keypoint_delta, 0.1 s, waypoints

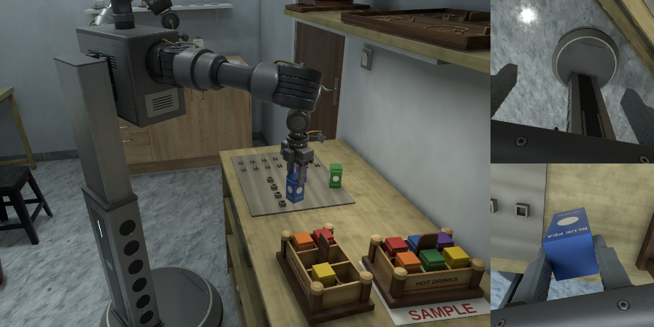R 152 595 1046, 0 100 0, 54 1 -84, 42. L -309 354 1562, 0 100 0, 69 0 -72, 110. Base. Camera 770, -1 46 89, 100 2 0

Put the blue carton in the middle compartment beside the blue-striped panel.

R545481431507500491493499505 L499500501500500499502500501
